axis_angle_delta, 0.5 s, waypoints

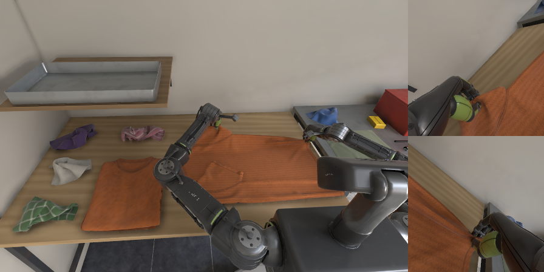R 602 -233 48, 22 0 -98, 98 0 22, 0, tips 16 43 122, 21 59 125, 3 58 125, -13 54 121, -28 55 110. L 645 230 112, 16 -4 -99, -95 26 -16, 0, tips 16 -44 121, 22 -59 125, 4 -59 125, -12 -55 121, -28 -57 109. Base. Camera -200 354 777, 76 -6 -65, -6 -100 1

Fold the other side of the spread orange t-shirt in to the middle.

right position: -1.9 -0.1 0.9; rotation: 0.02 -1.00 0.00 7.5; gripper: 0.0; thumb: 0.2 2.2 -1.1; index: -0.1 -1.5 -0.6; middle: 0.1 -0.8 -0.4; ring: 0.0 0.0 0.0; little: 0.0 0.0 0.0
left position: -5.8 -0.1 2.6; rotation: -0.11 -0.44 0.89 10.2; gripper: 0.0; thumb: 0.3 -2.1 -1.1; index: -0.2 1.5 -0.6; middle: 0.0 0.7 -0.3; ring: 0.0 0.0 0.0; little: 0.0 -0.1 0.0
base: 0.0 0.0 0.0
